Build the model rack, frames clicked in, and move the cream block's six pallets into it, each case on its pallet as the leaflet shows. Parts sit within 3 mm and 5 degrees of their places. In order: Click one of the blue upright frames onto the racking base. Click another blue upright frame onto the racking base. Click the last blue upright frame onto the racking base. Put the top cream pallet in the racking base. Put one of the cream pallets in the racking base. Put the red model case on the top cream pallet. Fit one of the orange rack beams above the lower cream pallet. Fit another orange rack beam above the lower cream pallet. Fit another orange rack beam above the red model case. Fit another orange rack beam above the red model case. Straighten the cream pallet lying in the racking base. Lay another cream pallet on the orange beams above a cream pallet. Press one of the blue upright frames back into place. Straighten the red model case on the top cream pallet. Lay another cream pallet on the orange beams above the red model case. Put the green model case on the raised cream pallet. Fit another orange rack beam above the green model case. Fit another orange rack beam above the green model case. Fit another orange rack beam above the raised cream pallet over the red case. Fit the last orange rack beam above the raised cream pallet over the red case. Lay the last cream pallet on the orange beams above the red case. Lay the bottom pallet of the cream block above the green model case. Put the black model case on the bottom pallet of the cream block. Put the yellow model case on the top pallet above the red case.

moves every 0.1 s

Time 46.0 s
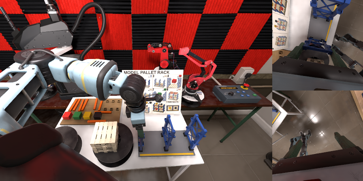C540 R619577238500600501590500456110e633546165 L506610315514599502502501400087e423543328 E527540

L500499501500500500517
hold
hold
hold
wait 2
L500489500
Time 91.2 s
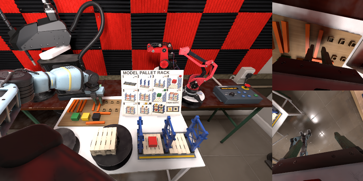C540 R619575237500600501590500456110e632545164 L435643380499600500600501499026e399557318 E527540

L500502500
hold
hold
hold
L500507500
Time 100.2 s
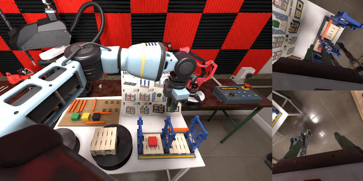C540 R619575237500600501590500456110e632545164 L537599332500600497524497403027e462538326 E527540

L453508523500483501500
L453512522500483501500
L453514521500483501500e458505505
L453515520500483501500e459503502
L453515521500483501500e460505500
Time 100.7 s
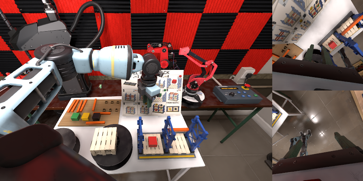C540 R619576237500600501590500456110e632546164 L512605344500600497554498416027e438540329 E527540

L453515521500483501500e461505498
L453515520500483501500e462506496
L454514521501483501500e463507494
L454515521500483501500e466507493
L453515520500483501500e468506492
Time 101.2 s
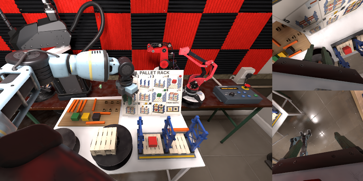C540 R619575237500600501590500456110e632545164 L486613355499600497578499437027e418543326 E527540

L454514521501483501500e470505491
L454515521501483501500e472506490
L453516520500483501500e475506490
L453516520500483500500
L454517520500483500500
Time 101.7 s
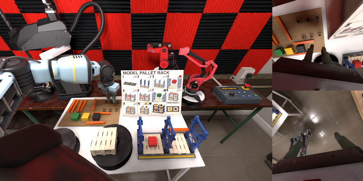C540 R619576237500600501590500456110e632545164 L460622366500600498594500465027e403547321 E527540

L454517520500483501500
L454516521501483501500
L454516521501483501500e488504493
L454517520501483501500e492503495
L457518518500484501500
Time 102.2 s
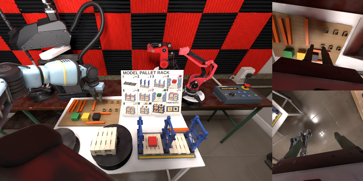C540 R619576237500600501590500456110e633546165 L435632377499600498600501497027e396551317 E527540

L462519517500486501500
L474522512501491501500
L485523507501495500500
L493520503500497500500
L497514501
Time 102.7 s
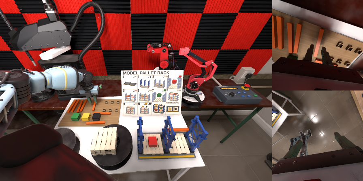C540 R619576237500600501590500456110e633545164 L425643381499600497599502511027e397556317 E527540

L500507500
hold
hold
L500500500
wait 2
L500507501502500500500
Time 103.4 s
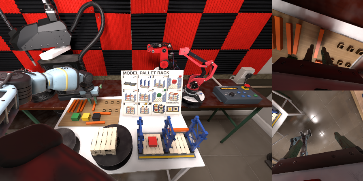C540 R619576237500600501590500456110e632545164 L425644381499600498599502510027e397557317 E527540

L501513502503500500500
L501514501
L500509501
L500505500
hold
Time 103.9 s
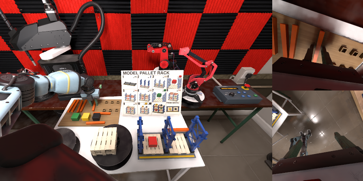C540 R619576237500600501590500456110e632545164 L425650382499600500599501510027e399560317 E527540

hold
L500500500500500500481
hold
hold
hold
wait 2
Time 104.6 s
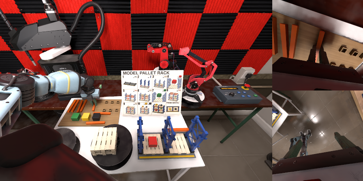C540 R619576237500600501590500456110e632545164 L425650382499600500599501510012e399560317 E527540

L500488500
L502476498500501500500
L512468492501505500500e489482497
L524468484501509501500
L533471478501512502500
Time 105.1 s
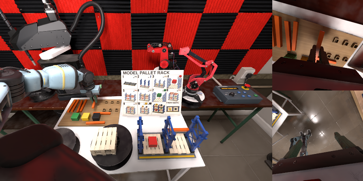C540 R619575237500600501590500456110e633545164 L430637378498600502600502503012e394553315 E527540

L538474475501514502500
L541477473502516502500
L542477473502516502500e504490503
L541477474501515503500e508488505
L541476474501515503500e513489508
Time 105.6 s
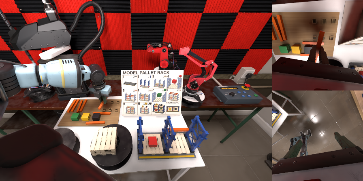C540 R619575237500600501590500456110e633545164 L452623364495600507597507475012e395547316 E527540

L542476473502516502500e514490508
L542477473502516502500e517489509
L541477474502515502500
L541478473501515502500
L542478472501516502500
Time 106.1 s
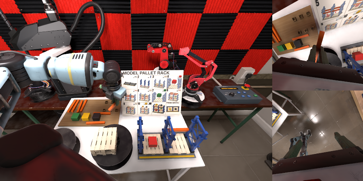C540 R619576237500600501590500456110e633545164 L475611350493599513585512449012e405542322 E527540

L542479472502516502500e532486511
L542481472502515502500
L542481471502515502500
L543482471502516502500
L543483471501516503500e545485505
